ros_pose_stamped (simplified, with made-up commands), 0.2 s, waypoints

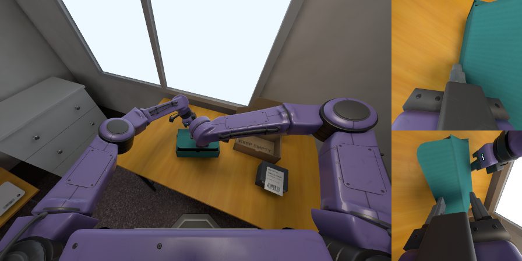R 480 -25 950, 49 -1 -87, 87 -1 49, 61. L 634 11 829, -1 -34 -94, -100 1 0, 0. Base. Head 0 52. Camera 125 1 1456, 62 0 -79, 0 -100 0
right_pose: {position: {x: 0.4799, y: -0.0246, z: 0.9504}, orientation: {x: 0.688, y: 0.679, z: 0.180, w: 0.182}}
right_gripper: {position: 0.0609}
left_pose: {position: {x: 0.6341, y: 0.0113, z: 0.8292}, orientation: {x: 0.693, y: -0.700, z: 0.122, w: 0.124}}
left_gripper: {position: 0.0000}
base: {forward: 0.0000, left: 0.0000, turn_left: 0.000}
head: {pan: 0.002, tilt: 0.906}

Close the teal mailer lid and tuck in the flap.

right_pose: {position: {x: 0.4891, y: -0.0265, z: 0.9282}, orientation: {x: 0.691, y: 0.676, z: 0.180, w: 0.183}}
right_gripper: {position: 0.0608}
left_pose: {position: {x: 0.6344, y: 0.0109, z: 0.8287}, orientation: {x: 0.693, y: -0.700, z: 0.121, w: 0.125}}
